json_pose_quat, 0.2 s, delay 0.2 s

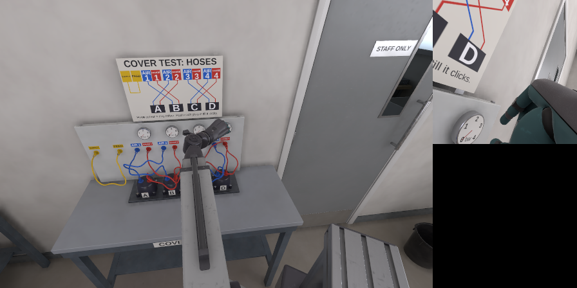R 312 -639 1215, 0 -76 -65, -36 -60 71, 8, tips 15 29 122, 16 67 123, 7 36 87, -9 31 78, -19 32 70. Base. Head -64 35. Camera -9 90 1696, 35 -74 -58, -90 -43 0
{"arm": {"position": [0.312, -0.639, 1.215], "rotation": [0.414, 0.892, -0.166, 0.077], "gripper": 0.008, "thumb": [0.015, 0.029, 0.122], "index": [0.016, 0.067, 0.123], "middle": [0.007, 0.036, 0.087], "ring": [-0.009, 0.031, 0.078], "little": [-0.019, 0.032, 0.070]}, "base": [0.000, 0.000, 0.000], "head": [-1.123, 0.615]}

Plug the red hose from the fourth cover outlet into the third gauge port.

{"arm": {"position": [0.340, -0.615, 1.189], "rotation": [0.334, 0.883, -0.260, 0.202], "gripper": 0.010, "thumb": [0.015, 0.027, 0.122], "index": [0.015, 0.068, 0.122], "little": [-0.018, 0.033, 0.071]}}
